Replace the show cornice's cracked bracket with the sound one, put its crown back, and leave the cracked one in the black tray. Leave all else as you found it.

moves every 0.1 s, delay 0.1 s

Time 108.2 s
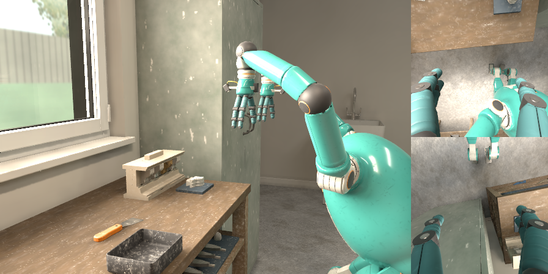C508 R569540662500600500452500412126t500425646i512574647m488574647e622517701 L535534567499600501549500587126t500575645i512426647m488426647e580513520

hold
R500497500 L500498500
R501491499e501492499 L501491499e501493499
R501484499e503483498 L502483499e502484499
R501477499500500501500e504478497 L501478500500500501500e503479500
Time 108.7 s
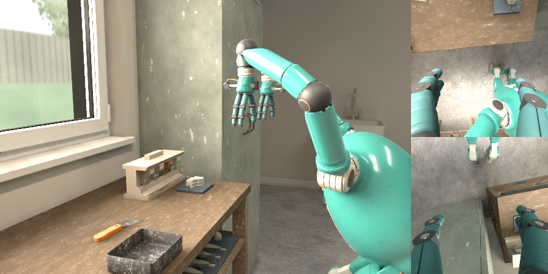C508 R570537662500600500452500412126t500425646i512574647m488574647e622516700 L536531567499600501549500587126t500575645i512426647m488426647e580512520

R501474500e503477494 L501474500e503478503
R500475500e502478494 L500474500e503478503
R500477500e502478495 L500477500501500500500e502478502
R501479500e503479496 L500480500e501480500
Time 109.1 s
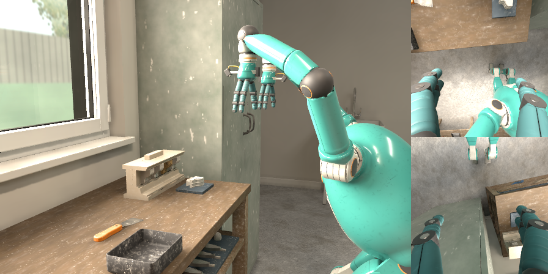C508 R570526662500600500452499412126t500425646i512574647m488574647e624506698 L536520567499600501549500587126t500575645i512426647m488426647e581502521

R501481500501500500500e502481497 L501481500e501481499
R500480500e502480497 L500480500e501479500
R499479500e502479497 L499479500e502477501
R499482500e501481498 L499482500e502477500
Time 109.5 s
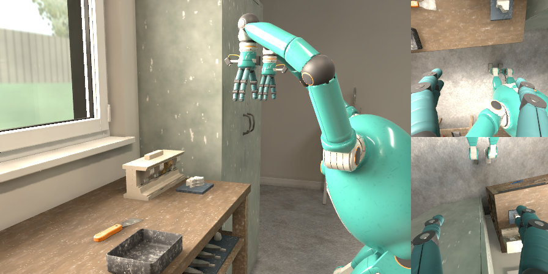C508 R570517662499600500452500412126t500425646i512574647m488574647e625496696 L536511567499600502549499587126t500575645i512426647m488426647e582493521

R499488501e502483501 L499488501499500500500e501479498
R498496501499500499500e501490502 L498496501499500499500e499488499
R498501501 L498501501
R498502501
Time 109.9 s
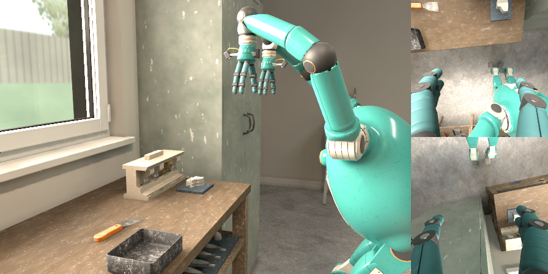C508 R570513662501600500452500412126t500425646i512574647m488574647e626489696 L536507567500600500549500587126t500575645i512426647m488426647e582484521

hold
hold
hold
B501502499
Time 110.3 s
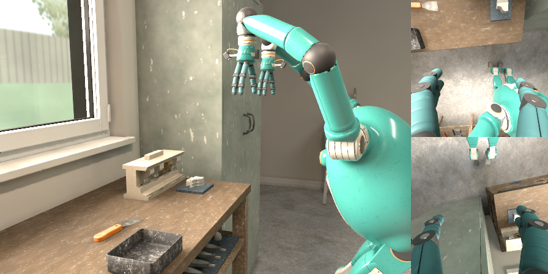C508 R569513662501600500452500412126t500425646i512574647m488574647e625489696 L536507567500600501549500587126t500575645i512426647m488426647e582485521

B504506497
B508512494
B512518491
B515523488
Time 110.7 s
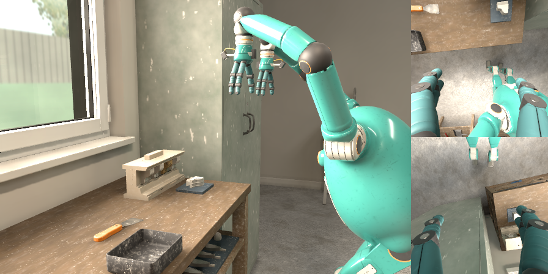C508 R567513662500600499451500413126t500425646i512574647m488574647e623489695 L532507567499600500550500587126t500575645i512426647m488426647e578485520

B518526486
B521529484
L499500500 B522532482
B523534482
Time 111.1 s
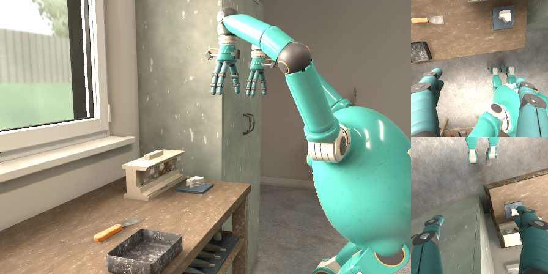C508 R556513659500600500447500415126t500425646i512574647m488574647e615489691 L517507567499600500554500584126t500575645i512426647m488426647e563485518

B524535482
B524535482
B523533482
B521531483
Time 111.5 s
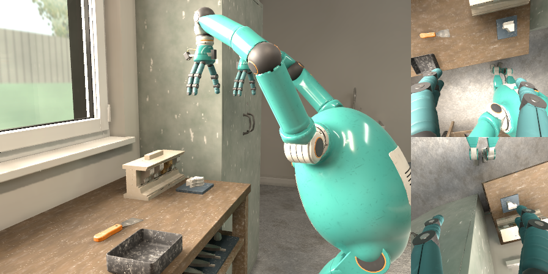C508 R543513657500600500442500419126t500425646i512574647m488574647e604489685 L498507566500600501559500581126t500575645i512426647m488426647e542485515

B519528484
B517525486
B514520489
B510515492
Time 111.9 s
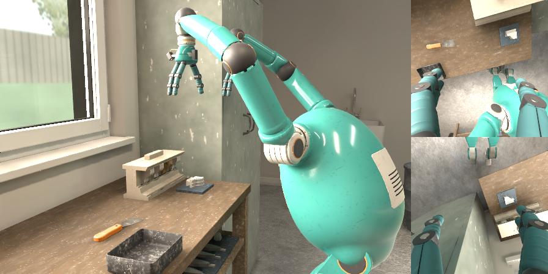C508 R533513655500600500438500421126t500425646i512574647m488574647e594489680 L484507567500600501562500578126t500575645i512426647m488426647e524485514

B506510495
B503505498
hold
hold
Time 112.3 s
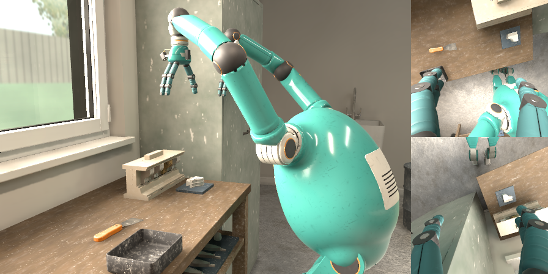C508 R529513655500600500437500422126t500425646i512574647m488574647e591489679 L479507567500600501563500577126t500575645i512426647m488426647e517485514

hold
hold
hold
L499509495500498500500t500493500i500507500m500507500
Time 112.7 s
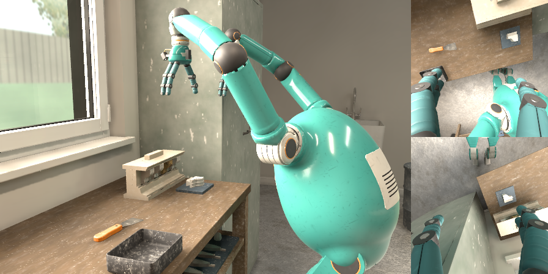C508 R530513655500600500437500422126t500425646i512574647m488574647e591489679 L480507567500600501563500577126t500575645i512426647m488426647e518485514

L498520490500496500500t500488500i500512500m500512500
L497534481500494500500t500489500i500511500m500511500
L496545474500492500500t500491500i500511500m500511500
L495551471500490500500t500493500i500511500m500511500
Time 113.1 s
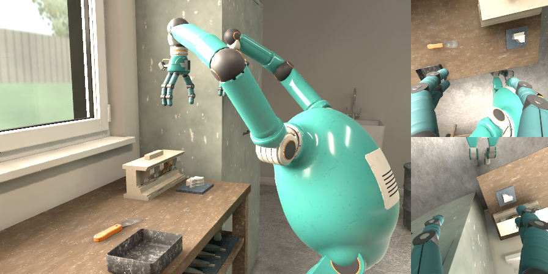C508 R530513655500600499437500422126t500425646i512574647m488574647e591489679 L479518561499600500557500582108t500563646i512438647m488438647e515490506

L495550473500490500500t500494500i500511500m500511500
L497535482500494500500t500494500i500511500m500511500
L499519490500497500500t500494500i500511500m500511500
L500512493499497499500t500493500i500511500m500511500e489521494
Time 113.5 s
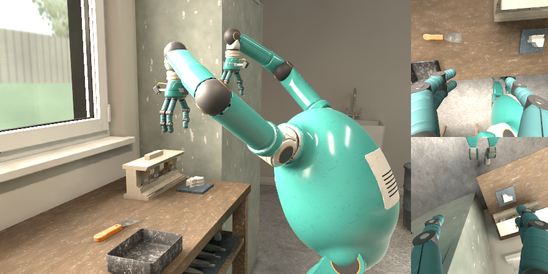C508 R529513655500600500437500422126t500425646i512574647m488574647e591489679 L477536552499600501548499588086t500555646i512452647m488452647e505510490

L500512494499498499500t500492500i500511500m500511500e496511495
L499512494499498500500t500491500i500505500m500505500e504503493
L499512493500498500500t500491500i500505500m500505500e512496491
L499512492500498500500t500491500i500504500m500504500
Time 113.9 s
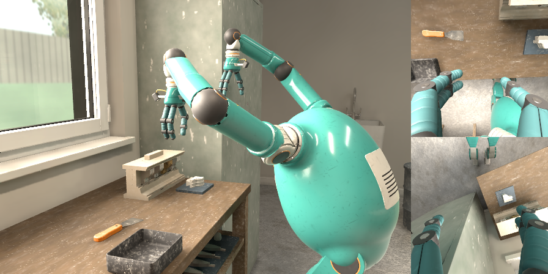C508 R530513655500600499437500422126t500425646i512574647m488574647e591489679 L476542549500600501544500590066t500545646i512462647m488462647e503516488

L499512493500498500500t500491500
L499516492500496500500t500492499i500509499m500509499
L496532488500491500500t500497500i500501500m500501500
L492545489500485500500t500499500i500499500m500499500
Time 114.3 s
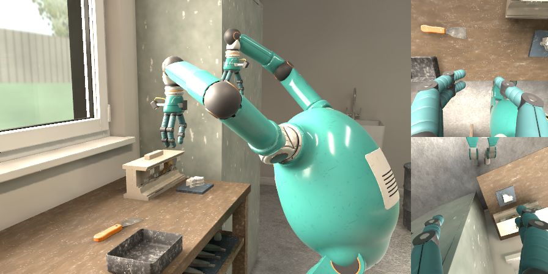C508 R530513655500600499437500422126t500425646i512574647m488574647e591489679 L475549546500600501539500592049t500535646i512469647m488469647e510512484

L487540508500479500500
L484526529500475501500e462522513
L484513541500476501500e444542521
L485503545500478500500e439553532
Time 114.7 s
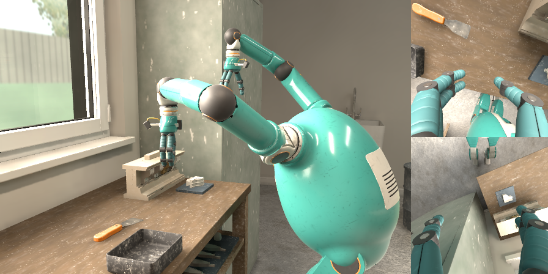C508 R530513655500600500437500422126t500425646i512574647m488574647e591489679 L470564552500600500507500600051t500535646i512467647m488467647e507514485

L485500549500477500500e443548546
L484500554500475501500e453532556
Re501499500 L483499558500474501500e466512557
Re500500500 L483500559500473500500e477496556
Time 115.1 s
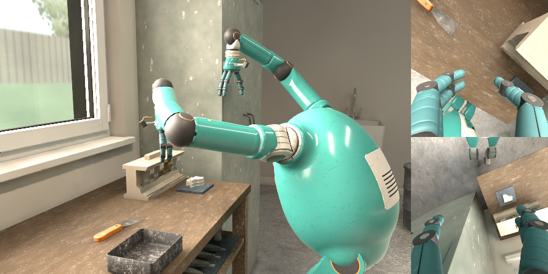C508 R530513655500600500437500422126t500425646i512574647m488574647e591489679 L463564575500600501471499596052t500535646i512466647m488466647e483533504

Re499501500 L483500559500473500500e484487554
Re500500500 L483500558500473501500e490483554
L482500557500473501500e494488556
L482501557500473501500e496492558
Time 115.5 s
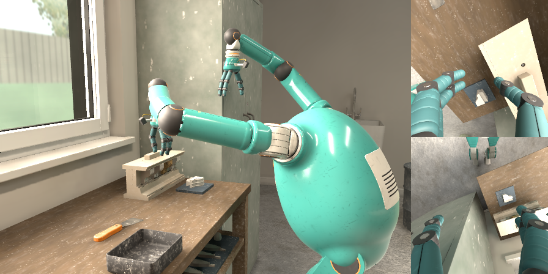C508 R530513655500600500437500422126t500425646i512574647m488574647e591489679 L456564601500600499435501576052t500535646i512466647m488466647e475529529

L483501557501474501500e502491558
L483500555501475501500e507492559
L485501545501479501500
L489501531501485501500
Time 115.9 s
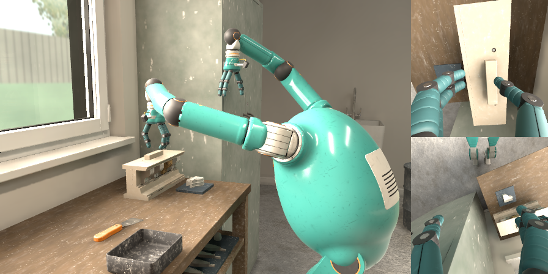C508 R530513655501600500437500422126t500425646i512574647m488574647e591489679 L449564625500600499411501546052t500535646i512466647m488466647e477525556

L494500517501491501500
hold
L499501501
hold
